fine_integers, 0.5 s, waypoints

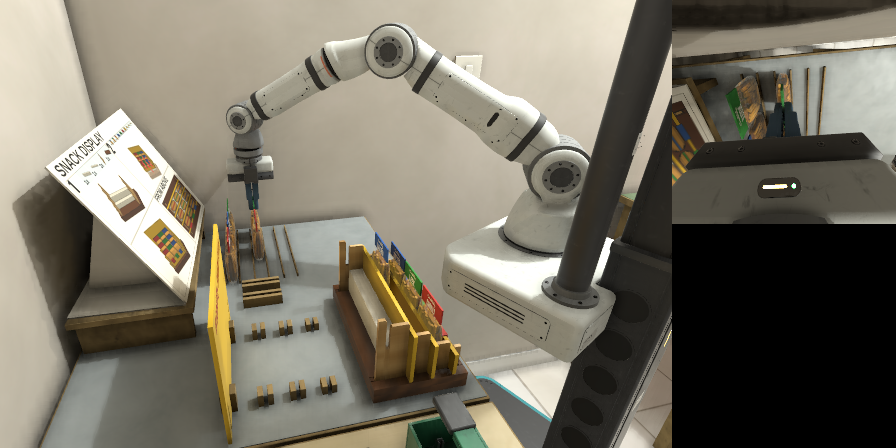R 617 395 98, 0 0 -100, -42 -91 0, 2. Base. Camera -288 836 537, 70 -55 -45, -62 -79 0
61671,39503,9812,-30680,6738,-64,199,0,0,0

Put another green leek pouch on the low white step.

59250,39475,27189,-30677,6738,-60,0,19,7,3
